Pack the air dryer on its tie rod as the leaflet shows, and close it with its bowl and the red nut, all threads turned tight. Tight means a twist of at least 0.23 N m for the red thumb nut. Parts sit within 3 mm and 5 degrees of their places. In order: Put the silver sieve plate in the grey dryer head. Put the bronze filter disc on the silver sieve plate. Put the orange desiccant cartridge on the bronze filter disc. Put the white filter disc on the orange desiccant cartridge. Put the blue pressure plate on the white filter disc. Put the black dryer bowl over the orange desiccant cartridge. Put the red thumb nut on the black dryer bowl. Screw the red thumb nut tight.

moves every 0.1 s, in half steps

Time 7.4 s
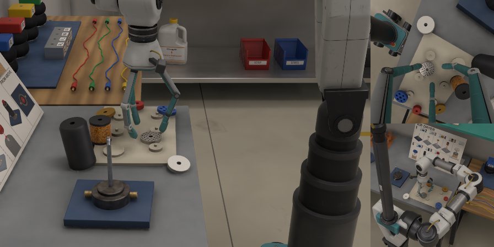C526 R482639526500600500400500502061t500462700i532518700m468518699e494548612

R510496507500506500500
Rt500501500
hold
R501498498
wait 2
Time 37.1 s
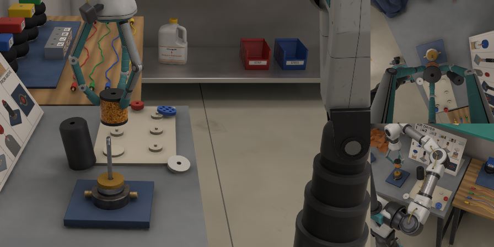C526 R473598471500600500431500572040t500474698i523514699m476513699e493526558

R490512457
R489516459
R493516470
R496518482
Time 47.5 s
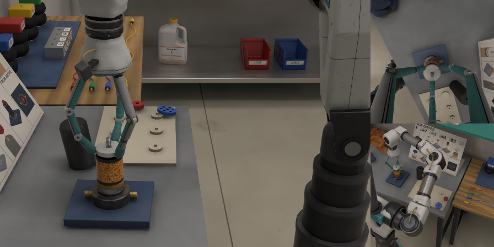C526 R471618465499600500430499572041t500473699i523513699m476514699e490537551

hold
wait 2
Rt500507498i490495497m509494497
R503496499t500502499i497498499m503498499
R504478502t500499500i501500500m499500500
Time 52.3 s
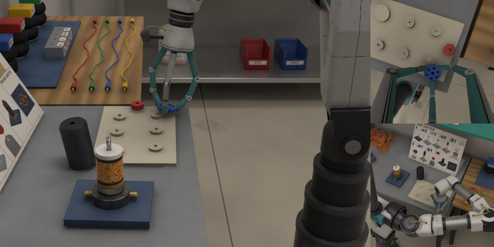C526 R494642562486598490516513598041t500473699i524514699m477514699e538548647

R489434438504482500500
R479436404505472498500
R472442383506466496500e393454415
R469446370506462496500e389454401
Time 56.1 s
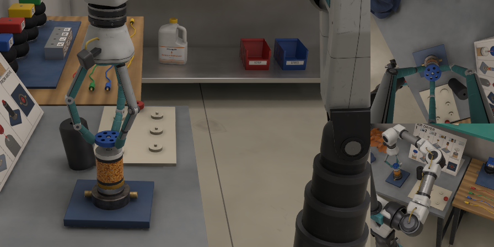C526 R471613465497600500431498572041t500474699i524514699m477514699e491533551

R503526499
R503524499
R503516499
Rt500508498m515493496
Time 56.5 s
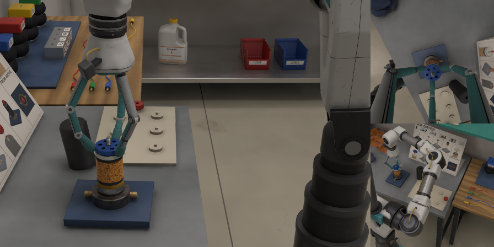C526 R471617465497600500431498572041t500474699i524514699m477514699e491535551

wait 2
R501500498t500504499i493496498m507496498
R501496498t500500501i499500500m500499500
R501480498t500499500i501501500m499500500
R500458500499500502500t500499500i501501500m499501500
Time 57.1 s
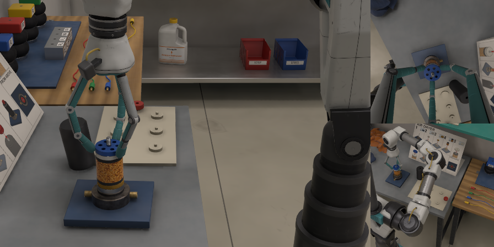C526 R471617465497600500431498572045t500472699i526515699m475515699e491535551

R495436513497500505500t500498499i502501500m499501500
R486426533495500511500t500497500i502501500m498501500
R468446564494500512500t500491500i507504500m492504500
R450474591493500514500t500488500i509505500m489506500e503482605
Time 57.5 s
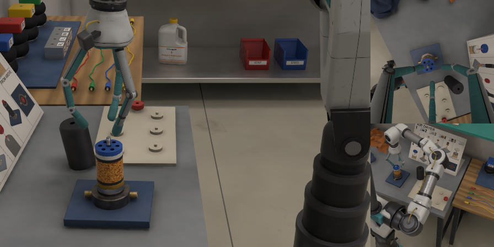C526 R468607470492600498431496572057t500465699i530518699m470517699e492530557

R438500610491500513500t500491500e503498618
R433512619493500514500e507504624
R432516620493500514500e509514623
R433520619493500514500e516520620
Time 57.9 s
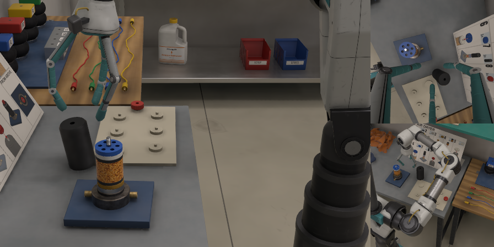C526 R457609487485599493431494572070t500459699i535521699m464521699e493529575

R438534605493500514500e514528606
R442546587493498514500e512532587
R459550555495498511500
R472546529495500509500
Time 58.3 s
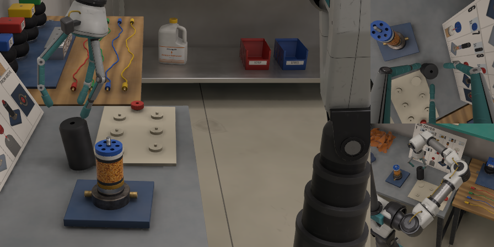C526 R448615500478597489431493572070t500459699i535521699m464521699e495533590

R487532509
hold
hold
hold
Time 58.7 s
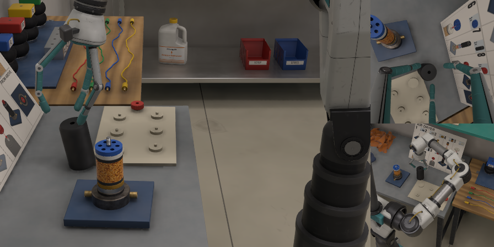C526 R446619501477597488432492572070t500459699i535521699m464521699e495536591

hold
R501500498502500496500
R501500498504500493500
R499500497506500488500
R497500496509500482500
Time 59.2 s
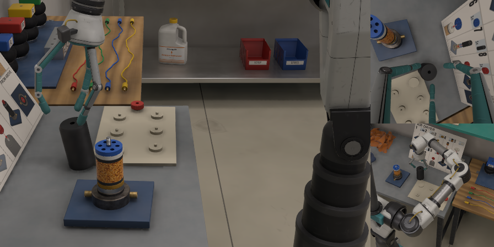C526 R447619501480597490431493572070t500459699i535521699m464521699e494536590

R496502496513500475500
R496504496515500465500
R495506493519500458500
R495508493521500454500
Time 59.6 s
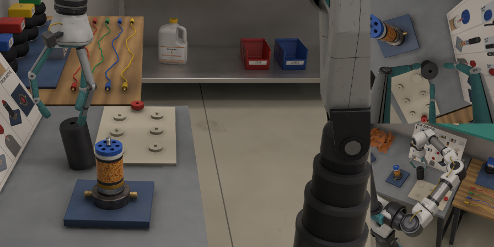C526 R446620501495600497431499572070t500459699i535521699m464521699e491539582

R499516493517500462500
R503528495513498471500
R507538499
R508542502505500491500t500502500i498498500m502499500
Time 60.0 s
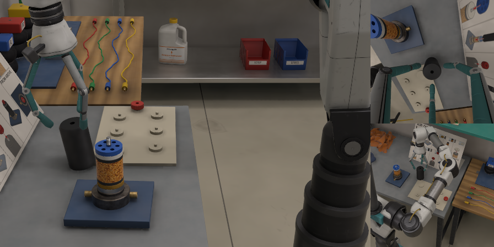C526 R447623501513599505431506572070t500459699i536521699m464521699e489544571

R506534501t500508500i493496500m507496500
Rt500511500i490494500m510494500
R504510497t500511500i491495500m510494500
Rt500505499i492495498m507496498
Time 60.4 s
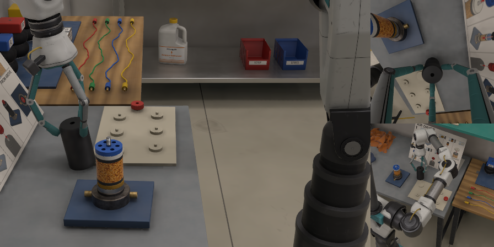C526 R448628501515599506431506572054t500467699i529517700m471517700e488546570

R503502499t500514496i480488494m519489494
Rt500525492i468480488m531482488
Rt500526492i467480487m533481488
hold
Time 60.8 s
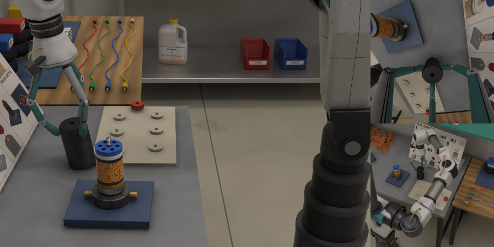C526 R448628502515599506431506572051t500469698i528517699m473516699e488546570

R503496499i467479488
R501482498499500502500
R501468498498500508500
R503456499493500519500
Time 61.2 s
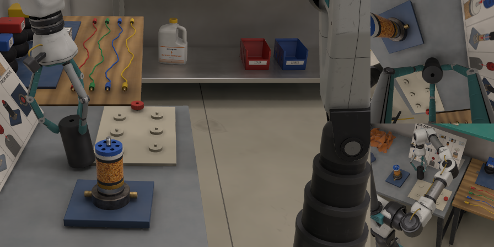C526 R448626502513599505431505572051t500469698i527517699m473516699e489546571

R507454499487500529500
R511456501483500538500
R514458503482500545500e527452588
R520456501482500545500e529450580
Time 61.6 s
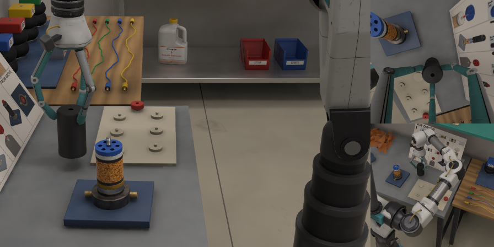C526 R448620502493600497431497572051t500469698i527517699m473516699e491539582

R528448498482500540500e531450572
R550432494486500527500i468478487m532482488
R572414490492500516500
R592400486
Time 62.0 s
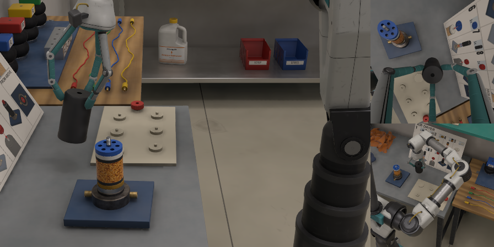C526 R454609501478597490432492573051t500469698i528517699m473517699e496530591

R602394484
R606392486
R607392484e531434505
R602394475e530432493
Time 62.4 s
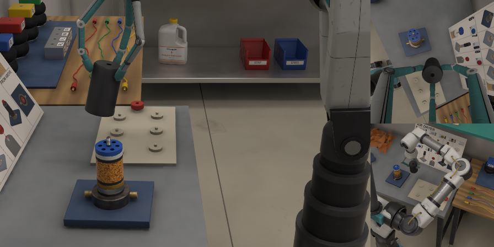C526 R469593499477597490432492573051t500469698i528517699m473517699e501520593

R592398459e526432475
R560416430
R525438398
R491470377
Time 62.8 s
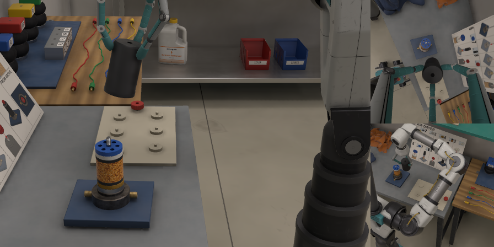C526 R478581489478597490432492573051t500469698i528517699m473517698e503511586

R468494372502500496500
R465514397505500485500
R472524432511500474500
R481528461514498469500
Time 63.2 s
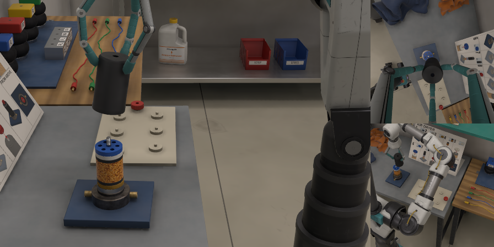C526 R474583474486599494431495572051t500469698i528517699m473517698e499513567

R489528481514498469500
R496522491510498476500
R498516495506500483500
hold
